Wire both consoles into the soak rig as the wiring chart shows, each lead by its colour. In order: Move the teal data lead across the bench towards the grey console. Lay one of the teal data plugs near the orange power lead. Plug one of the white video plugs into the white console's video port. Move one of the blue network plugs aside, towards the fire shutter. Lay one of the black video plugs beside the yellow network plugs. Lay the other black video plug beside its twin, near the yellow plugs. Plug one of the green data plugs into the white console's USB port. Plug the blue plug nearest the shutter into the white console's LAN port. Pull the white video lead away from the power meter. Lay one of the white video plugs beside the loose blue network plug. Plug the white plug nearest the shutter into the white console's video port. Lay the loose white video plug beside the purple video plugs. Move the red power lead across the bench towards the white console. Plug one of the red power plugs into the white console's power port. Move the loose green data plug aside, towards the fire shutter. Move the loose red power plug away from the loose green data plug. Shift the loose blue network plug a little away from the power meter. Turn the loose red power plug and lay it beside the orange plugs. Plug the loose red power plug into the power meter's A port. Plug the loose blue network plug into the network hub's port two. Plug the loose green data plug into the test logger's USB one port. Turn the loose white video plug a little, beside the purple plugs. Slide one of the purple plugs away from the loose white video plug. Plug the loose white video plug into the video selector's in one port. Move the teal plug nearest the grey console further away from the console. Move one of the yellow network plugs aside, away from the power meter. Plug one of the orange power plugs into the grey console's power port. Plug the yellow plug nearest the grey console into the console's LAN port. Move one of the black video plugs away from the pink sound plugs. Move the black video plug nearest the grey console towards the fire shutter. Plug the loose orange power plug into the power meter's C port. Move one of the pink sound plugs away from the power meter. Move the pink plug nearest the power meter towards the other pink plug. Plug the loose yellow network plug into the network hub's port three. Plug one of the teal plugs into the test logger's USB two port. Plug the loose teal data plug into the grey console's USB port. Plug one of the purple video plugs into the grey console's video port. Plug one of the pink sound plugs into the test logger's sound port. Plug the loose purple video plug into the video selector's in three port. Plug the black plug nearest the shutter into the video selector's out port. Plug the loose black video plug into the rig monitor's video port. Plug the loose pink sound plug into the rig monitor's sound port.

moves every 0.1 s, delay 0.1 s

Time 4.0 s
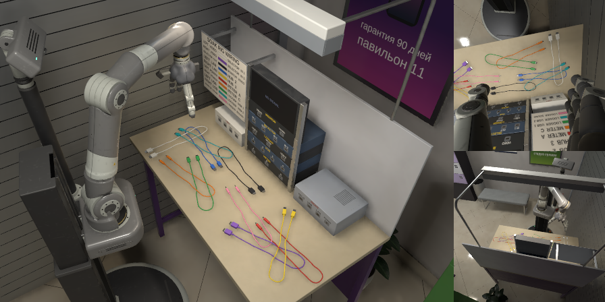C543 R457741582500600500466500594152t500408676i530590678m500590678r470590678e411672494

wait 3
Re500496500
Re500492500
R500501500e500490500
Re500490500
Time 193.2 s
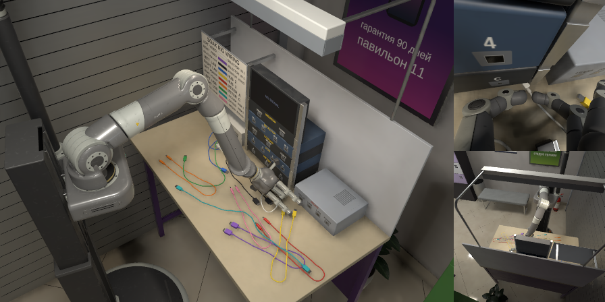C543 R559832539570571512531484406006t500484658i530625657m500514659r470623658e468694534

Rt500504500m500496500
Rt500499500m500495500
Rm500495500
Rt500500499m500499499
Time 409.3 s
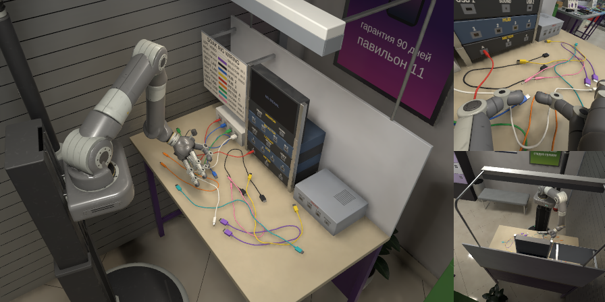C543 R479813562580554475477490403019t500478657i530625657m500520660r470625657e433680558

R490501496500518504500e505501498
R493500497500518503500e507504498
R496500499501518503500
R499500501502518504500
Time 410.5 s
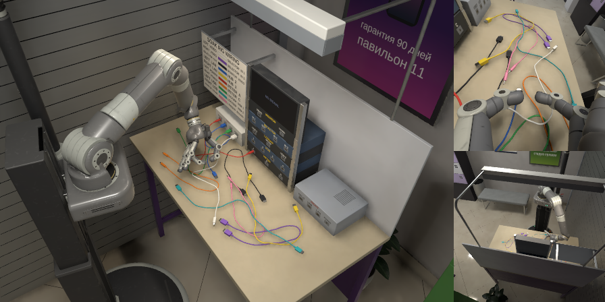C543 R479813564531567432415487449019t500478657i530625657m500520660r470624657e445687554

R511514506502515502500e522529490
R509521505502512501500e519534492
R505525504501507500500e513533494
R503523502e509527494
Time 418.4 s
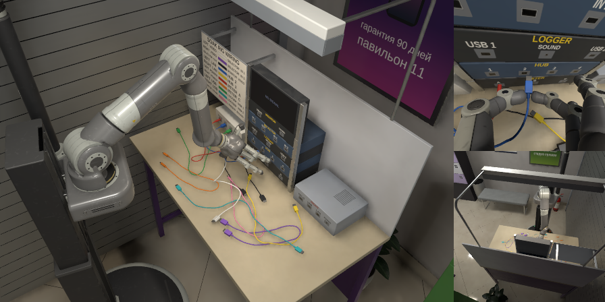C543 R527808572573564525541490409007t500483659i530594676m500513660r470595677e461669529

R501502503499497506500
R500501501499498503500
Rt500506496m500491495
Rt500505497m500494497
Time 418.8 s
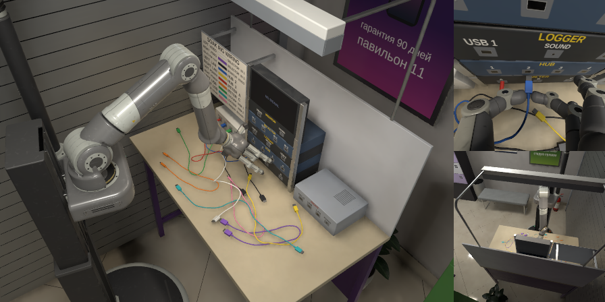C543 R527809573566570527546491411007t500483659i530594676m500513660r470595677e462667527

Ri500502500r500501499
R500500499502499500500i500502499r500502499
R500501499505497498500i500502499
R501501498507496497500
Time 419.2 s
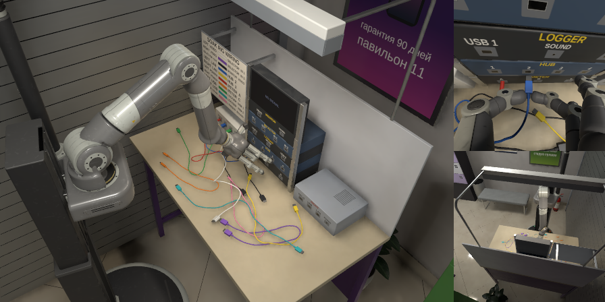C543 R527809573565570528546492412007t500483659i530596676m500513661r470595676e462667526

R501501498509495497500
R501500499507496498500t500506497i500499501m500492496r500499500
R500501500503498499500t500506496m500491495
Rt500506497i500498501m500492496r500499501
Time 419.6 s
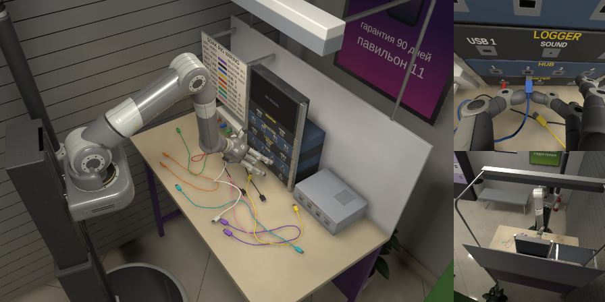C543 R528809572566564539551499414007t500483659i530597675m500513661r470596676e470671518

Rt500504497i500499500m500494497
Ri500501500r500501500
Ri500502499r500501499
Rt500505497
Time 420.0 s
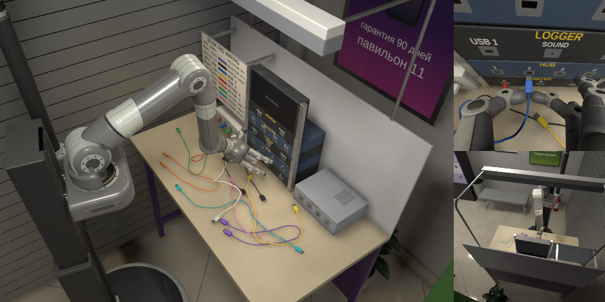C543 R527809573566564539552499414007t500483659i530595676m500513661r470596676e470671517

R502499500499500501500
R504498501498500502500
R504498502498500502500
R504499503i500499501r500499501
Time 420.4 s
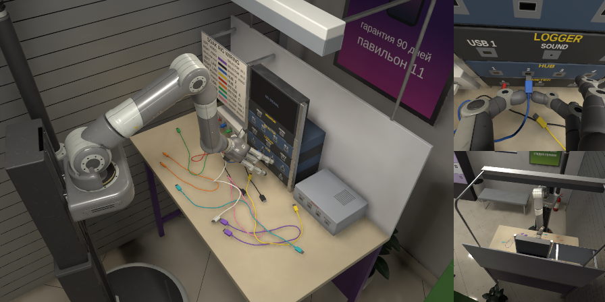C543 R528809573565565539552499414007t500483659i530597675m500513661r470597675e469670517

R504500503
R503500502
R501500501
hold
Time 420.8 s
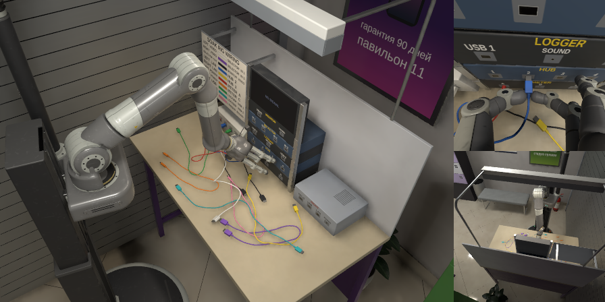C543 R530809574565566538552498414007t500483658i530596676m500513661r470596676e469670518

hold
R501500500502501496500t500506497m500491495
R501501500504501493500
R500501500504501492500t500508496i500499500m500488494r500499500
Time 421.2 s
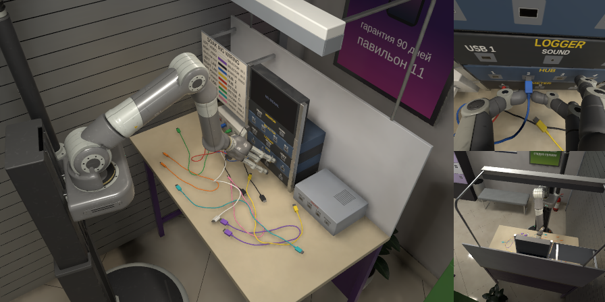C543 R530809574567564538551498414007t500483658i530596676m500513661r470596676e469671518

R500501500504502491500t500509495m500486492
R501502500506501489500t500506497i500499500m500490495r500499500
R501502500508500487500
R502502500509500486500t500508496m500488493
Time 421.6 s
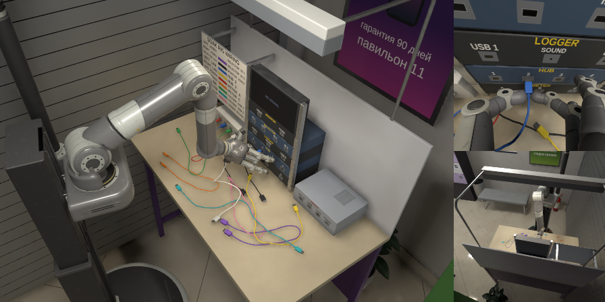C543 R530809574575552541550497413007t500483658i530594676m500513661r470594676e472678519

R502501501509501487500t500509495m500486492
R502501502506500491500t500510495m500485491
R504500502t500511494m500483490
R505500503t500512493m500481488
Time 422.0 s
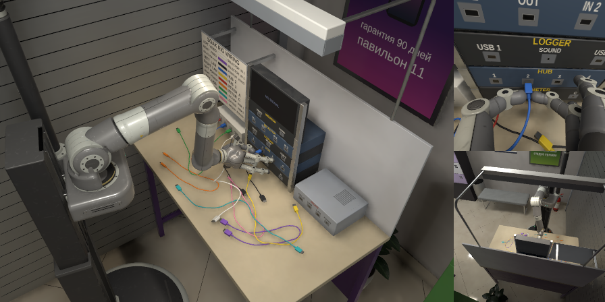C543 R530809574582533546549498413007t500483658i530594676m500513661r470594676e477691518

R506499503m500480488
R506500503
R507500504
R508499504
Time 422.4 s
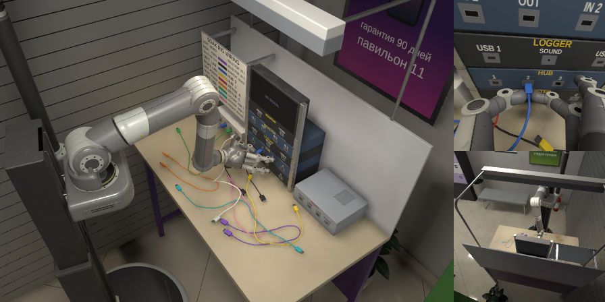C543 R531809575583532546549498413007t500483658i530594676m500513661r470594676e477691518

R509499505
R510500505
R509500505
hold
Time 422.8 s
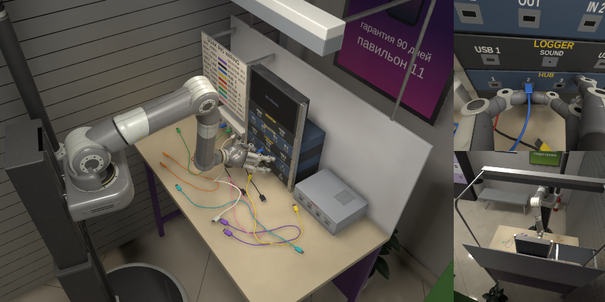C543 R533809576583532546549498413007t500483658i530594676m500513660r470594676e477692518

hold
R506500503t500507497m500489495
R503500501t500500501m500499500
R501500500t500498500m500501500
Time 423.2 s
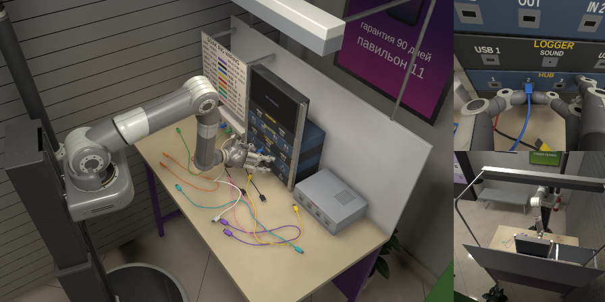C543 R533809576583532546549498413007t500483658i530594676m500513660r470594676e477691518

R499499498t500497500m500503500
R496497496t500495500m500505500
R493493495t500495500i500509496m500507500r500509496
R487487495t500497500i500517491r500517491
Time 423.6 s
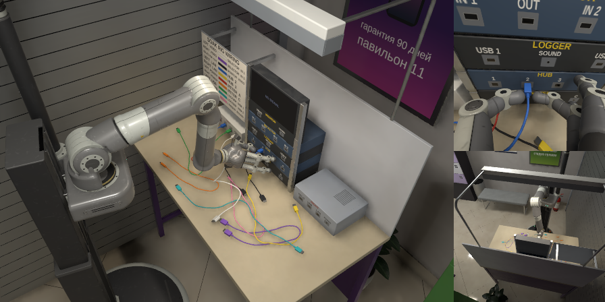C543 R531808575583532546549498413014t500479658i530595676m500517660r470595676e477691518

R481481496i500517490m500503500r500520488
R471479501499495501500i500516489r500516489e492474500
R462480507497489503500i500514489r500514490e488470502
R457486513496486503500i500511492r500510493e487473504
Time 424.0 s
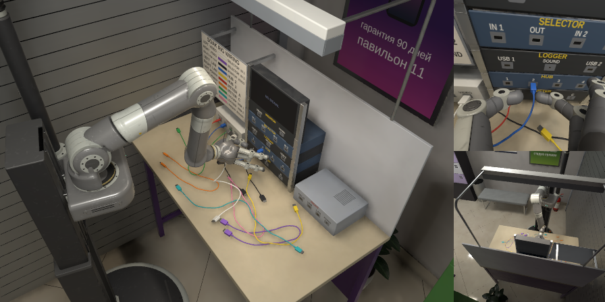C543 R521800574579534550554498416020t500477658i530615664m500521660r470616664e475682517

R455492519496485503500i500507495r500506495
R456496523496485503500
R456498524495485503500r500501499
R456500525495485503500r500503497
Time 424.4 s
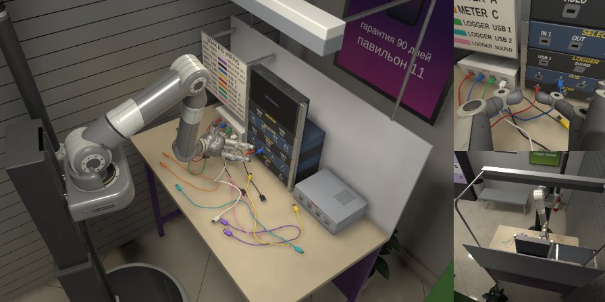C543 R501797583565541564571496430021t500477658i530624657m500521660r470622659e469673520

R457501526495484503500
R460502526495483502500i500500499e484489515
R461503526494483502500
R464504526494483502500i500502498
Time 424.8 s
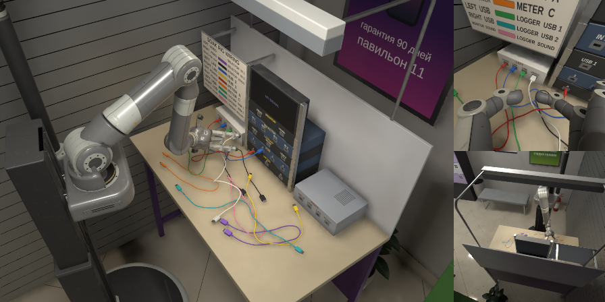C543 R482798595547549574586493450021t500477658i530622659m500521660r470622659e463668526

R468505526494483501500
R469507528493482501500
R469508531493482501500
R468509533494483500500e485501517
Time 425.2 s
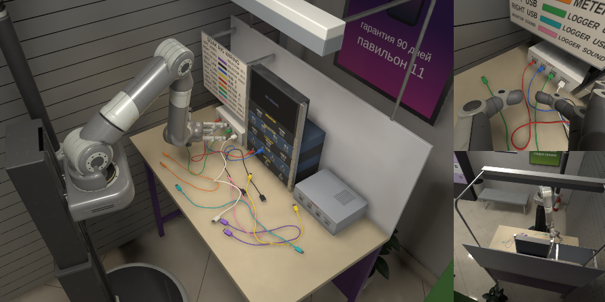C543 R466801608526556578596491475021t500477658i530623659m500521660r470622659e457665531

R468511535494483500500e484504520
R469513536494484499500
R469515537494484499500
R471517536494484499500
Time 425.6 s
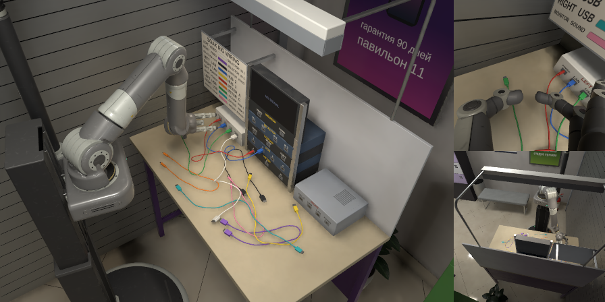C543 R452806624507563577599488501021t500477658i530623659m500521660r470622659e450668540

R474520533495484498500
R477526528496488498500e493524518
R481530523497492499500e493527518
R488528514e496526514
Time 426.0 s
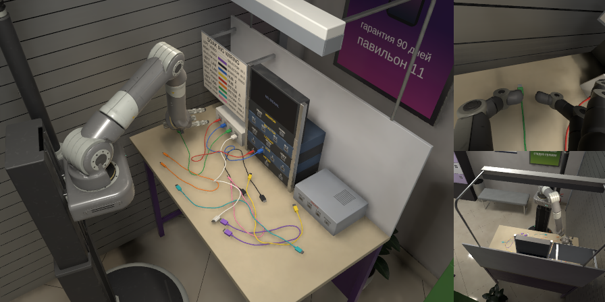C543 R440817638493569572597486522021t500477658i530623659m500521660r470622659e448677547

R495523506500499500500
R499514501
hold
hold
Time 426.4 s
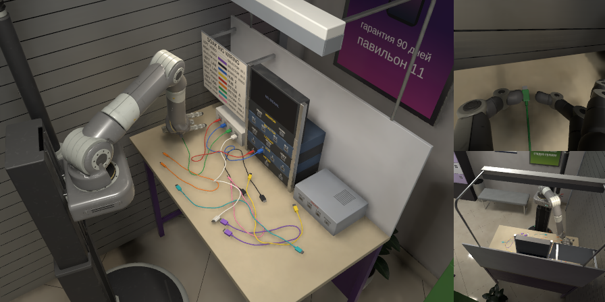C543 R438826640491569572596487525021t500477658i530623659m500521660r470622659e447687552

hold
R500505498500499500500
R500511497499498500500
R500513497499498500500
R500511497
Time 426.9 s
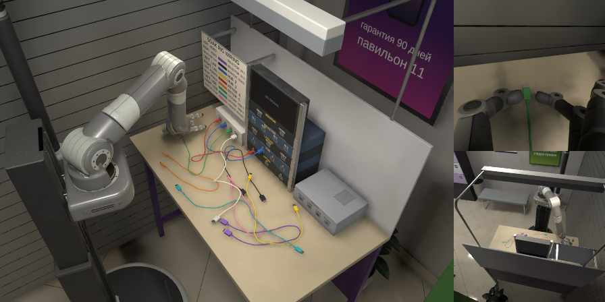C543 R438828640490570571596487526021t500477658i530623659m500521660r470622659e448689552

R500509498
R501506500
hold
hold
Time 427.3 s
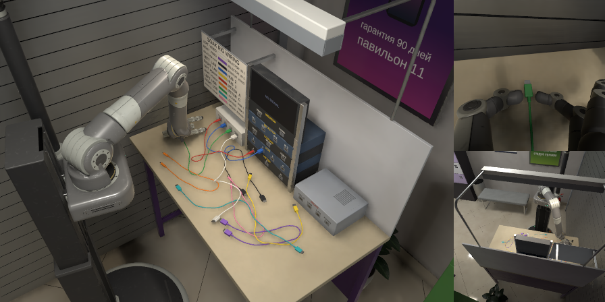C543 R438832639489570571595487527020t500477658i530623659m500521660r470622659e449692552

Rt500504500i500502498m500495500r500503497
R501501499
Rt500504500m500495500
Rt500504500m500494499r500503497
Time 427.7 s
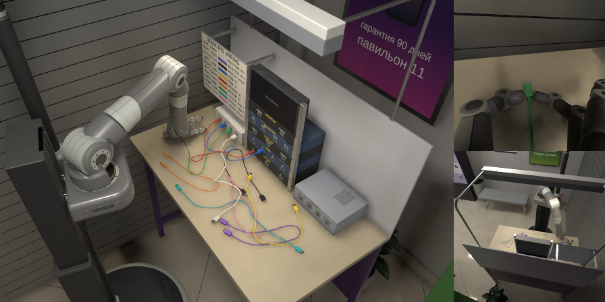C543 R438832639489570571595487527013t500480658i530622659m500517660r470622660e449692552

R500500500r500503497
Rt500503500m500499500
Rt500500499i500502498m500498499r500503498
Rt500501498i500498502m500495497r500499501
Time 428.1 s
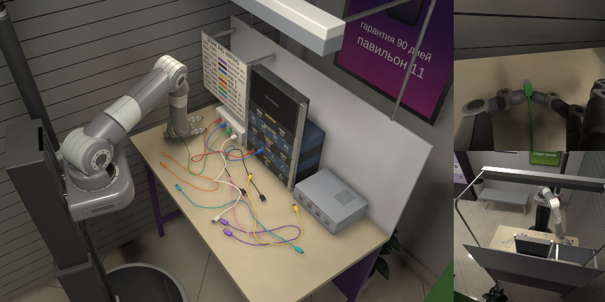C543 R438832639490570571595487527009t500482658i530622659m500514660r470621660e449692552

Ri500495504r500495504
Rt500502499i500494505m500496499r500493506
Ri500497502r500495504
hold
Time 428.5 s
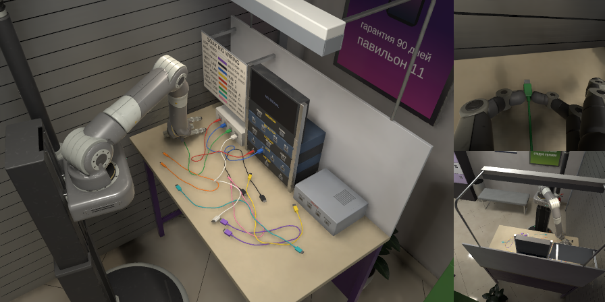C543 R438832639490570571595486527009t500481658i530615665m500514660r470620661e449692552

Ri500500499m500496498r500496503
Ri500502499r500501500
Rt500501500i500503498m500499500r500501500
Rt500499500i500503498m500501500r500501499
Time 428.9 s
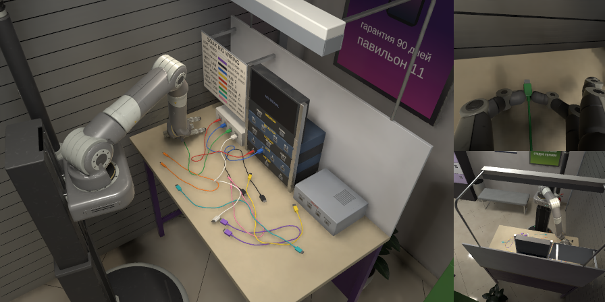C543 R438831639490570571595486527009t500481658i530612668m500513660r470619662e448692553

Rt500497500m500502500
Rt500496500m500504500
Rt500497500
Rt500499500
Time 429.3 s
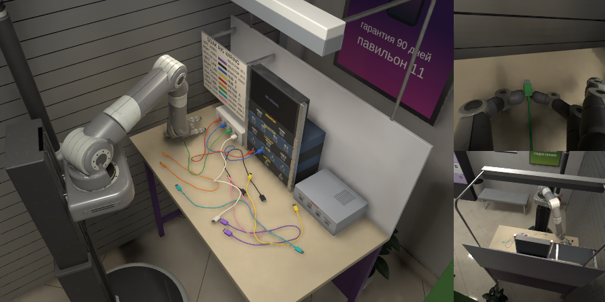C543 R438831639490570571595486527014t500479658i530614666m500516661r470618662e448692552

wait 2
R500500499
R500499499
R500500499
hold
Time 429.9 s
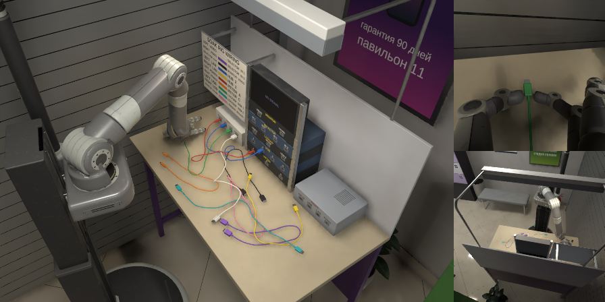C543 R438831639490570571595486527016t500478658i530614666m500518661r470618663e448692552

R500501500
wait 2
Rt500505500i500511491m500495499r500507493
Rt500506500m500494499r500507494
hold
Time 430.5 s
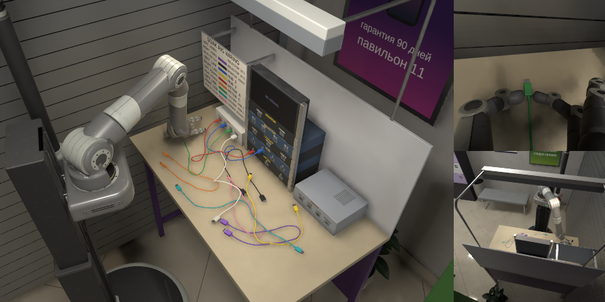C543 R438832639490570571595486527012t500480658i530619662m500515660r470619662e448692552

Rt500504500m500495500
Rt500500499i500501498m500497498r500502498
Rt500501498i500497502m500494496r500496503
Ri500494505m500495496r500493506
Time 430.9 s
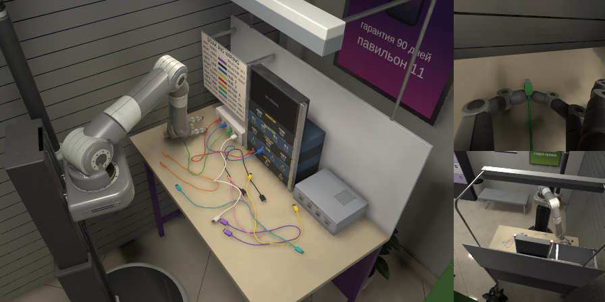C543 R438832639490570571595487527009t500482658i530621660m500514661r470624658e449692552

Rt500501499m500497498r500492506
Rr500492506
hold
Ri500502499r500492506
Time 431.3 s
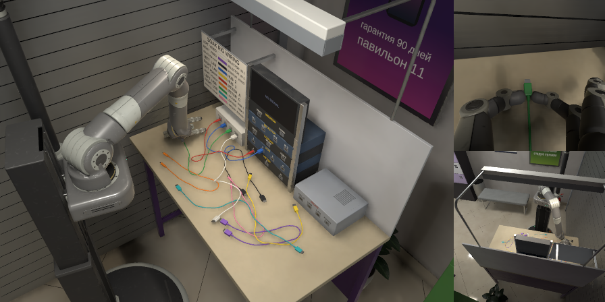C543 R439831639490570571595486527009t500481658i530614666m500513660r470618662e449692552

R499500500t500504499i500501499m500495498
R499497500t500506498i500499500m500492496r500492506
R500492500501500501500t500507497i500496503m500489495r500492506
R501484499504500502500i500492505m500489494r500492505e506491493
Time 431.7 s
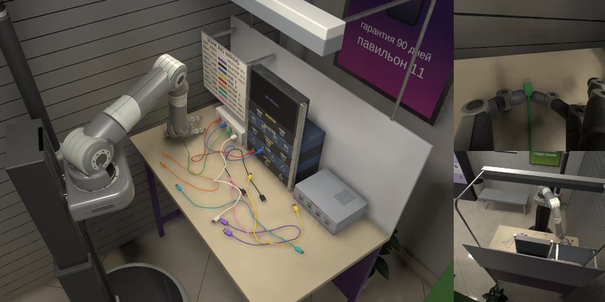C543 R439830639490570571595486527009t500482658i530614666m500514660r470613666e448691552

R502478498507500503500t500507496i500492505m500488493r500492505
R504476497511500504500i500493504m500489494r500493504
R506475497515501505500i500493504m500488493r500493504
R509469495516504505500i500493504
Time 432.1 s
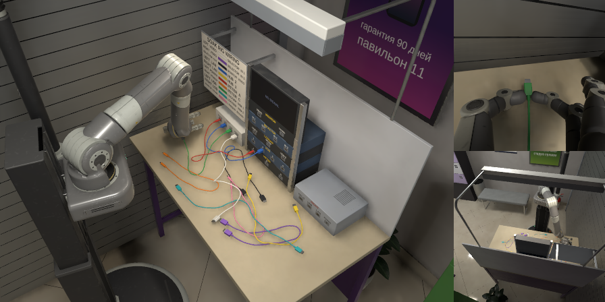C543 R440821638488559580596486525008t500482658i530605671m500514661r470604672e453688547

R512463493514507504500i500494503r500496502e519492478
R516458491509511503500r500497501e508477482
R520456489503515502500i500497501r500497501
R525456487501516501500i500497501r500497501
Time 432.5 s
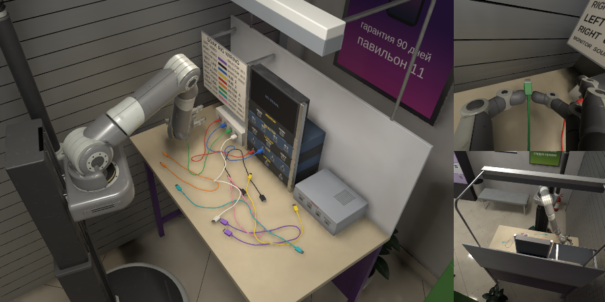C543 R446804635497545589599488509008t500482658i530598675m500514661r470598675e461683538

R527458486501515501500
R530460485500516501500e489462484
R530461485500517501500e485462485
R529464484500518501500e484466486
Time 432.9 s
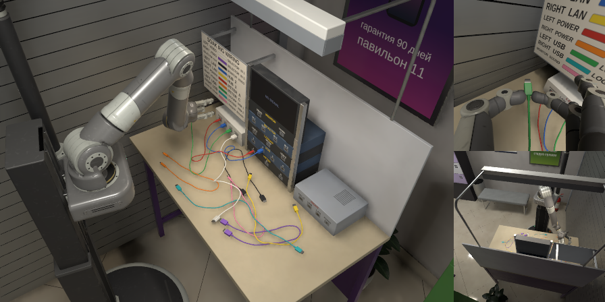C543 R459785628518545587598490485008t500482658i530595676m500514661r470596676e458665530

R528467483501518502500e482469489
R526473483502518501500e483476493
R523480484502519500500
R520486485504519499500
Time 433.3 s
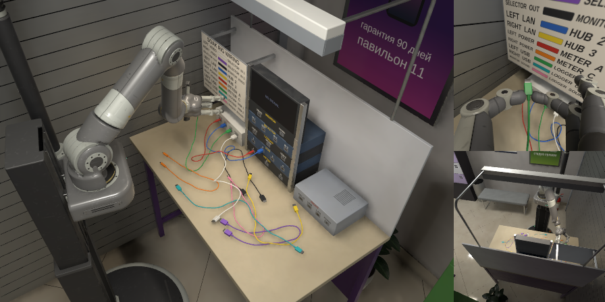C543 R471772620539545580591493459008t500482658i530595676m500514661r470596676e451652525

R518491485506518497500
R517496483507517496500
R517499481507517496500
R517504480507518496500
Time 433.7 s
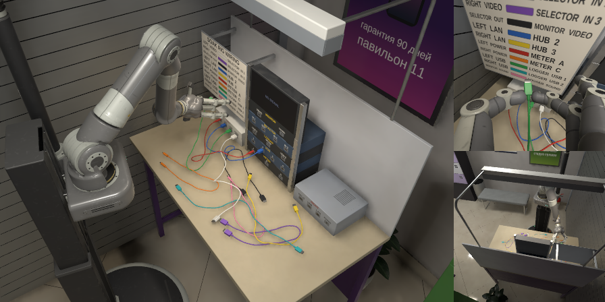C543 R479768613560536571577495437008t500482658i530595676m500514661r470596676e449652527

R517507479507518495500
R517512476506517494500
R517514475506517494500
R519515474506518494500
